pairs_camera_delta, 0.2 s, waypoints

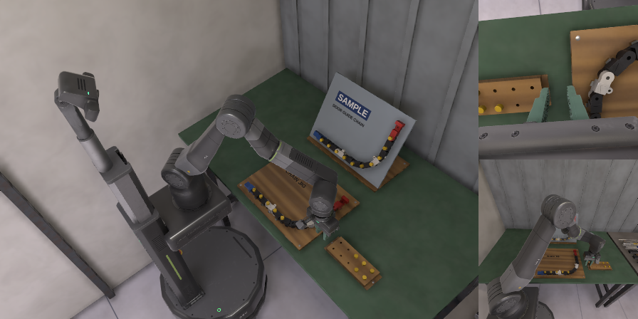R 293 259 1473, 15 63 76, -58 -57 58, 26. Base. Camera 1393, -15 -64 -76

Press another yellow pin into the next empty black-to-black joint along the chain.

position x=+53 y=+24 z=-31 rotation rx=-0.2 ry=+0.2 rz=-0.2 | base forward=+0 left=+0 turn_left=+0.0
